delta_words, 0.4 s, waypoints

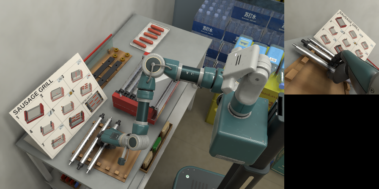R -166 1167 601, -33 93 16, -84 -37 40, 20, tips 15 30 123, 20 65 125, 4 66 124, -13 65 122, -27 64 110. Base. Camera 1196, 1 79 61, 100 -1 0

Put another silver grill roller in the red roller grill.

R right 7 up 41 away 7 tipnear 1 close 14t502517495i500492497m500497499r500497499l500501500 B499499500
